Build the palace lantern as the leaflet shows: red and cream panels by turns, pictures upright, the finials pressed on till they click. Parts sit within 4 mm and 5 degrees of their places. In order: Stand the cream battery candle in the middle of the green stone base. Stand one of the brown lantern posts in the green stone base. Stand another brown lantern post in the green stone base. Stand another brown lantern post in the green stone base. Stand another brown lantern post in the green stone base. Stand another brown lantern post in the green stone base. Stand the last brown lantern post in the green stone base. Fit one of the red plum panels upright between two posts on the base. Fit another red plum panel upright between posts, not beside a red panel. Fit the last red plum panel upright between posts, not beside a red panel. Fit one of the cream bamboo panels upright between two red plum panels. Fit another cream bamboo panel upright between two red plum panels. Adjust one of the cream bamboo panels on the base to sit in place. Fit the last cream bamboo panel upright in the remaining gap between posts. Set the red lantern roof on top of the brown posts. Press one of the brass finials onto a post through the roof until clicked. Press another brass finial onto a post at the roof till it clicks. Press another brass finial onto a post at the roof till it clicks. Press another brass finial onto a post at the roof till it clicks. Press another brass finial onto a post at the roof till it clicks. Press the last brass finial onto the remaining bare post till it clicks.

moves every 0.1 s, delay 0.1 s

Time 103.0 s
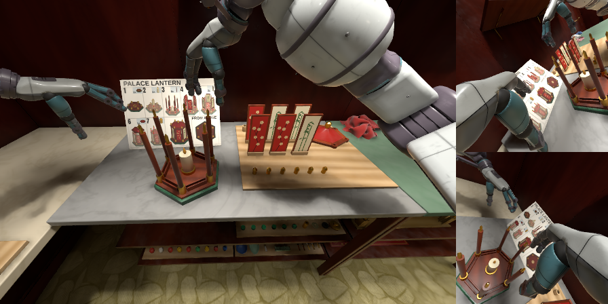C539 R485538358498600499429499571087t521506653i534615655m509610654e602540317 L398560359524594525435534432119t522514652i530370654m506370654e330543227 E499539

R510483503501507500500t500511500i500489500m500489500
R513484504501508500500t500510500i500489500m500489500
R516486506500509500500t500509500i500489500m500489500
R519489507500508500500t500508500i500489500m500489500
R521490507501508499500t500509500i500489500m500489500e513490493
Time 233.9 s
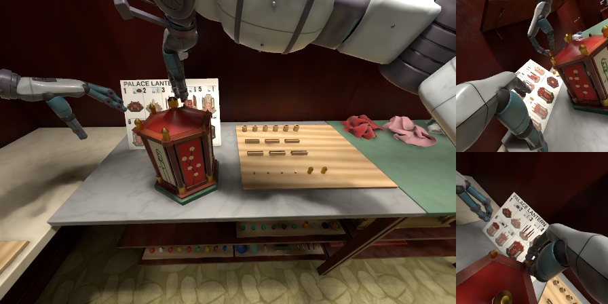C539 R464542369502600500463501593005t521546652i534571655m509571654e584507319 L398560359524594525435534432119t522514652i530370654m506370654e330543227 E499539

R501504500
R501508500
R500508500
R500509500
R500509500
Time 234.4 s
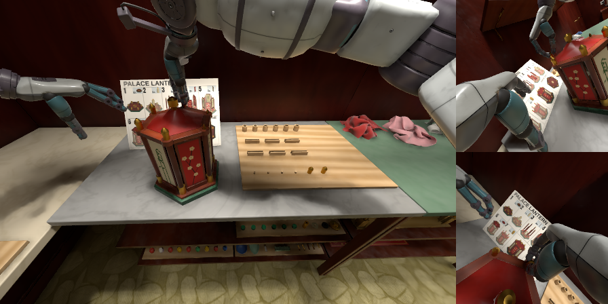C539 R464545369502600500463501593005t521545653i533571655m508570654e584508319 L398560359524594525435534432119t522514652i530370654m506370654e330543227 E499539

R500510500
R500511501
R500511502
hold
R500506501i498488496
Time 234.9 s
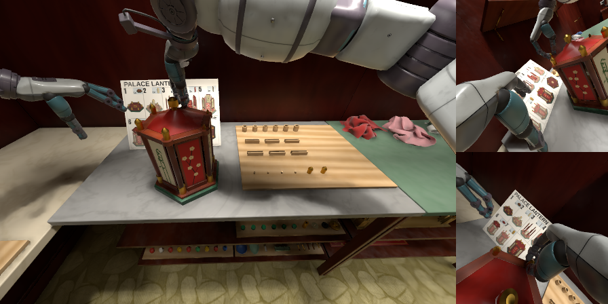C539 R464546370502600501464500593005t521545653i533571654m508570654e584510319 L398560359524594525435534432119t522514652i530370654m506370654e329543227 E499539

R500502501
R500498501
R501495500
R501494500
hold
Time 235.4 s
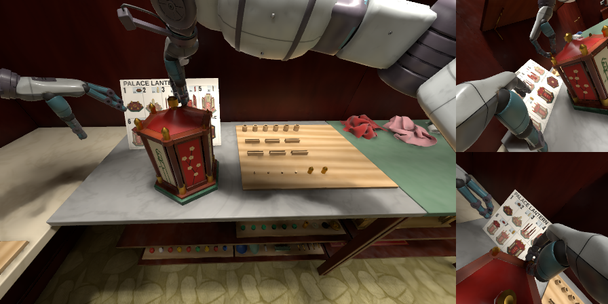C539 R464545369502600500463501593005t521545653i534571655m508570654e584509319 L398560359524594525435534432119t522514652i530370654m506370654e330543226 E499539

hold
hold
R499501500
R500503500t502517495i498491497m500493497
R500503499t501506498i499497499m500497499
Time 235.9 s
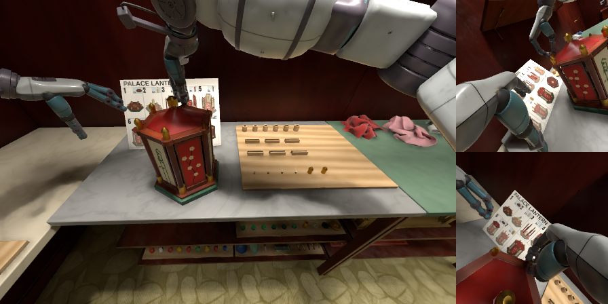C539 R464545369502600500463501593005t521545653i534571655m508570654e584509319 L398560359524594525435534432119t522514652i530370654m506370654e330543227 E499539

R500502499t500499500i500501500m500501500
R500501500
Ri500501500m500501500
Rt500500499i500501500m500501500
R500499500m500501500
R500491500t500496500i500505500m500506500e499492498
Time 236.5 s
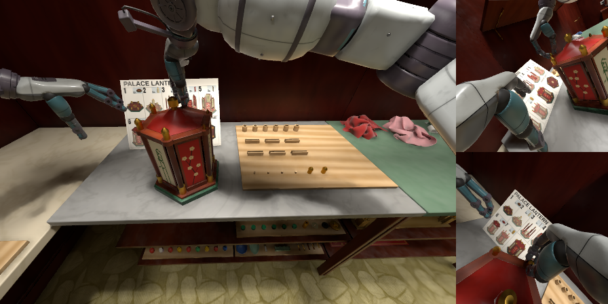C539 R464546369502600500463501593009t521543653i534573655m508572654e584510319 L398560359524594525435534432119t522514652i530370654m506370654e330543227 E499539

R501480499t500492500i500509499m500510500e500487496
R509469498i500507499m500508500e505485494
R520465496t500496500i500503500m501504500e515486491
R534469494m501500500e528489487
R545479491e538497485
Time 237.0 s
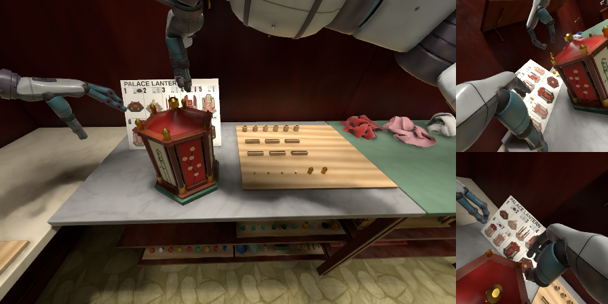C539 R470533368502600500463501593025t521535653i534581654m509581654e587504317 L398561359524594525435534432119t522514652i530370654m506370654e330543227 E499539

R551491491e545504483
R553504490e549510481
R552514490499500500500e549515480
R551518490e548517478
R550522490e546518476
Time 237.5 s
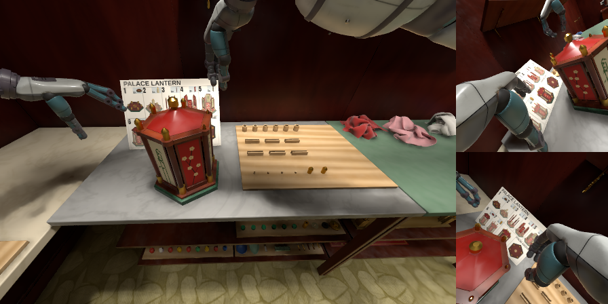C539 R497532363501600500463500593025t521535653i534580655m509580654e611506307 L398560359524594525435534432119t522514652i530370654m506370654e330543227 E499539

R549524491499500500500e544522475
R548525491e542522473
R547526491e541521470
R547527491e538521469
R547528491499500501500e538522465
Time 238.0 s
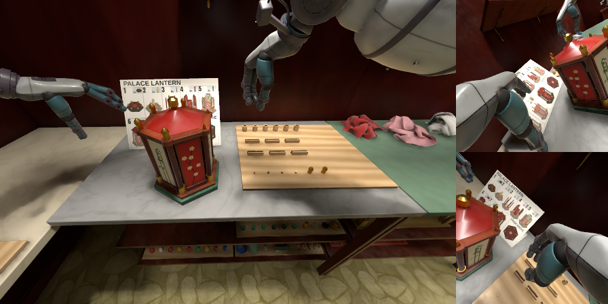C539 R523546357501600500463500593025t521535653i534580655m509580654e635517292 L398560359524594525435534432119t522514652i530370654m506370654e329543226 E499539

R546527491e537520462
R546529490e534520462
R546528491
R546530491
R545532492
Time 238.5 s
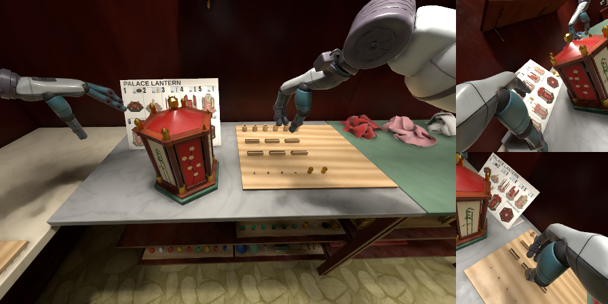C539 R549561352500600500463500593025t521535653i534580655m509580654e654529272 L398560359524594525435534432119t522514652i530370654m506370654e330543227 E499539

R543533492
R541535492
R539537492e518510459
R533540493
R526540495
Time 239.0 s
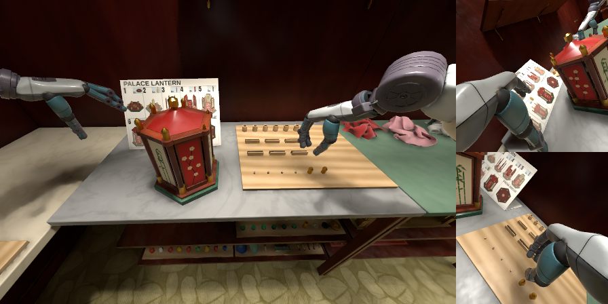C539 R571580348500600499463501593025t521535653i534580655m509580654e666538250 L398560359524594525435534432119t522514652i530370654m506370654e329543227 E499539

R516534497
R507524499
R501512500
R500504500
hold
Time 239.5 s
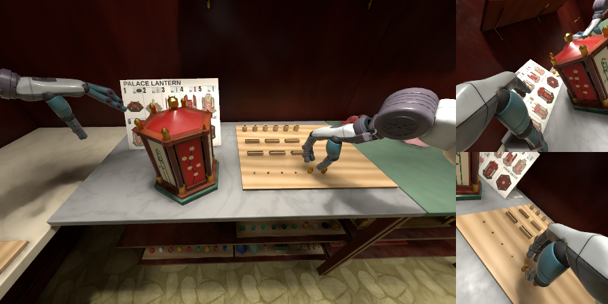C539 R577593347500600499463501593025t521535653i534580655m509580654e668541242 L398560359524594525435534432119t522514652i530370654m506370654e330543227 E499539

R500500500
R500501500
R499508500
R499515500i500498500m500499500
R500518500t500504500i500495500m500496500
R500516500i500495500
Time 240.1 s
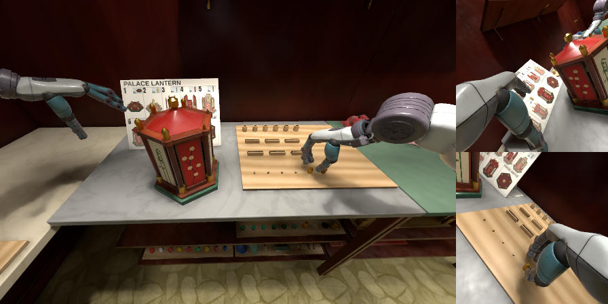C539 R577597347500600499463501593024t521535653i534580655m509580654e668542242 L398560359524594525435534432119t522514652i530370654m506370654e330543227 E499539

R500510500i500495500m500496501
Rt500503501i500495500m500496501
Rt500503500i500495500m500495500
Rt500504501i500494500m500494500
Rt500505500i500494500m500494500
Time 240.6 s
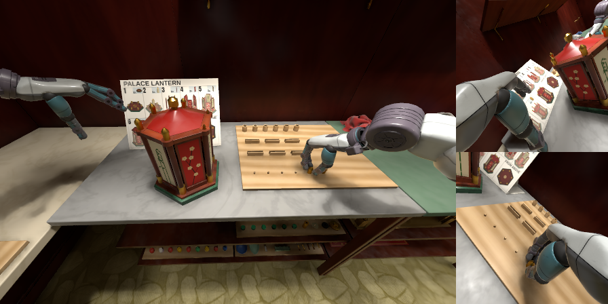C539 R577601347500600499463501593012t521540653i534572655m509573655e668543242 L398560359524594525435534432119t522514652i530370654m506370654e330543227 E499539

Rt500501500i500498500m500499500
Rt501507497i499498498m499497497
R500501500t501513495i498495497m499494496
Rt502518494i498493497m499492496
Rt501516495
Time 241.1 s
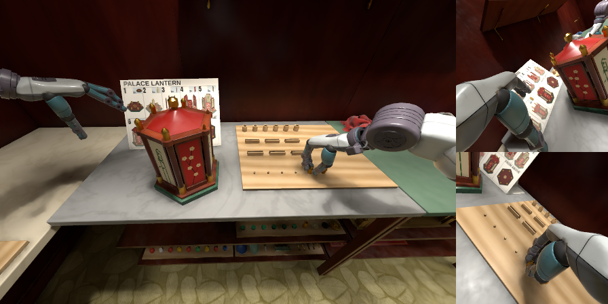C539 R577601347500600499463501593007t522542653i534569654m509571654e668543242 L398560359524594525435534432119t522514652i530370654m506370654e330543227 E499539

R500498500
R500490500
R499480500
R494468501e500491504
R487458502e497488512
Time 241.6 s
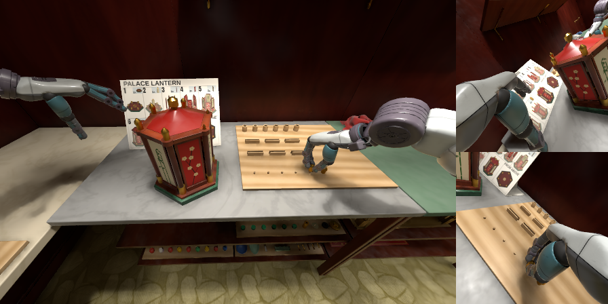C539 R576597347500600499463501593006t522543653i534569654m509571654e668542242 L398560359524594525435534432119t522514652i530370654m506370654e329543227 E499539

R479454503500500500500
R472456503
R468458504
R466460505
R464461505e483482535
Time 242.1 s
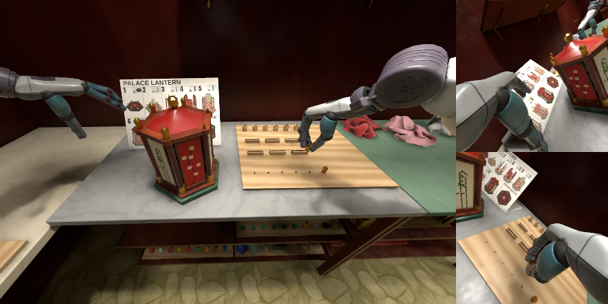C539 R565573348499600499463500593006t522543653i534569654m509571654e664536253 L398560359524594525435534432119t522514652i530370654m506370654e330543227 E499539

R463462505
R462463504
R462464504
R461464506e474477534
R460465505e472476533
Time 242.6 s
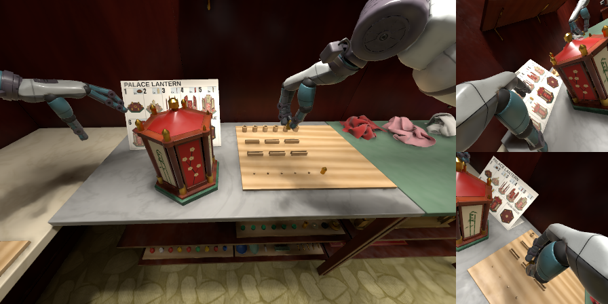C539 R545554351500600499463501593006t522543653i534569654m509571654e653528273 L398561360524594525435534432119t522514652i530370654m506370654e330543227 E499539

R458466505e470478533
R457469505e469478531
R456472505e466478530
R454474505e464479529
R452477505t500514495e461479528
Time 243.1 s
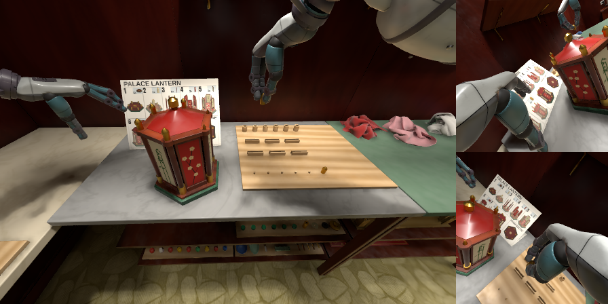C539 R522536354500600499463501593006t522543653i534569654m509571654e636514291 L398560359523594525435534432119t522514652i530370654m506370654e330543227 E499539

R450482505e460480526
R449491505e460483524
R450501505e461490523
R457516505501500501500e468500520
R466527504e476507516
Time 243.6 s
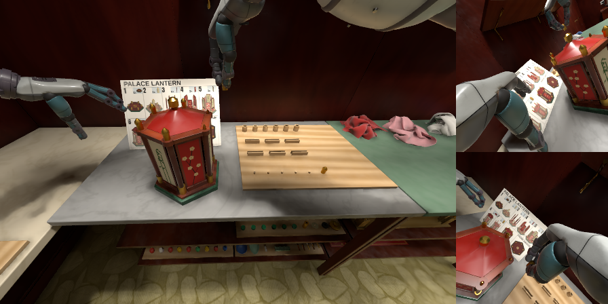C539 R495529357500600499463501593006t521543652i534568654m509571654e613505305 L398560359523594525435534432119t522514652i530370654m506370654e330543227 E499539

R480527502
R491521500
R498511500
hold
hold
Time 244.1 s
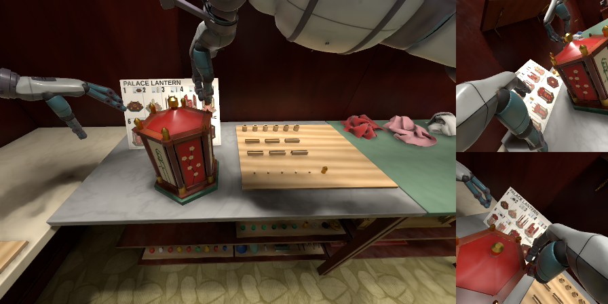C539 R484540358499600500463500593006t521543652i534568654m509571654e606508310 L398560359524594525435534432119t522514652i530370654m506370654e330543227 E499539

hold
R500504500500500501500t501519494i498491497m500489495
R500507501t501520493i498490496
R500507501500500501500t501521493m499488494
R500505500
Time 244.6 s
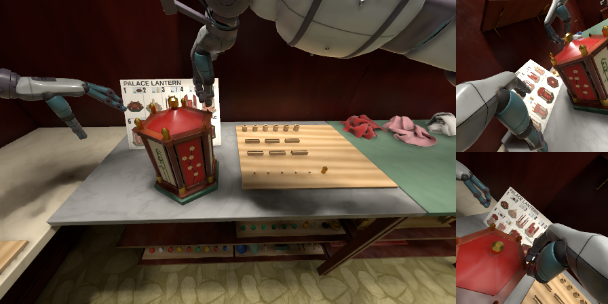C539 R485541358498600500463500593006t521543652i534568654m509571654e607510310 L398560359524594525435534432119t522514652i530370654m506370654e330543227 E499539

R500506500
R500506500
R500507500
R500508500
R500509500
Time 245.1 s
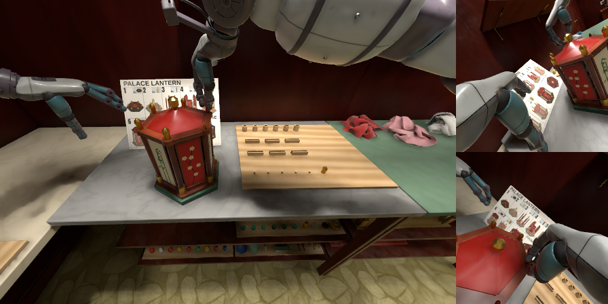C539 R485545358498600500463499593005t521544652i534567654m509571654e608512310 L398560359524594525435534432119t522514652i530370654m506370654e330543227 E499539

R500508500e501502500
R500510500e501502500
R500512501e501502500
Re500504501
Rt503521493m500489496
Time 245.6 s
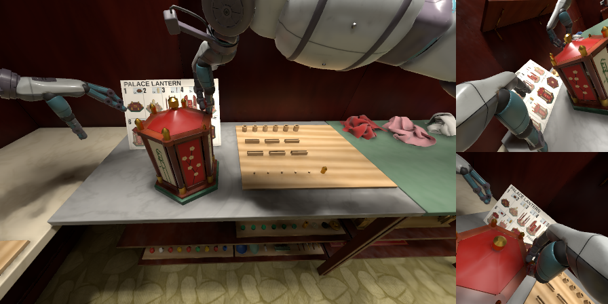C539 R484547358497600501463498593005t520544652i534567654m508571654e608512311 L398560359524594525435534432119t522514652i530370654m506370654e330543227 E499539

R500507501
R500503501
R500499501
R500495500
R500495500
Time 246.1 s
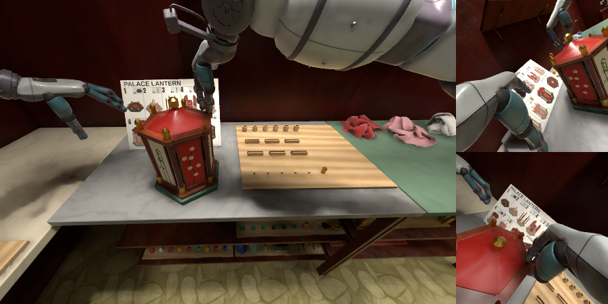C539 R485546358498600500463499593005t521544653i534567654m509571655e608512311 L398561359524594525435534432119t522514652i530370654m506370654e330543227 E499539

hold
hold
hold
R500499500
R500501500t502516495i498493498m499491496
R500502499t501506498i499498499m500497498
